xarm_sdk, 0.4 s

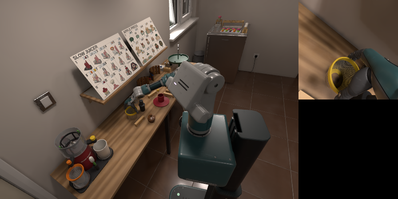R 534 -440 847, -1 -1 -100, 96 -28 0, 96, tips 15 -12 123, 24 106 124, 6 106 125, -10 40 66, -21 39 60. Base. Camera 89 354 1661, 26 -73 -63, -96 -24 -12
arm.set_servo_cartesian([534.2, -439.9, 846.9, -179.9, 0.7, 73.7])
arm.set_gripper_position(850)
arm.move_thumb(15.1, -12.2, 123.0)
arm.move_index(23.6, 105.6, 124.1)
arm.move_middle(6.2, 106.4, 125.5)
arm.move_ring(-9.6, 40.1, 66.2)
arm.move_little(-20.9, 39.2, 59.9)
base.move(0.0, 0.0, 0.0)

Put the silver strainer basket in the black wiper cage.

arm.set_servo_cartesian([534.3, -441.4, 845.8, -179.9, 0.7, 73.7])
arm.move_thumb(15.1, -11.9, 122.9)
arm.move_index(23.8, 104.8, 124.3)
arm.move_middle(6.4, 106.3, 125.8)
arm.move_ring(-9.7, 40.1, 65.8)
arm.move_little(-21.5, 39.3, 59.5)
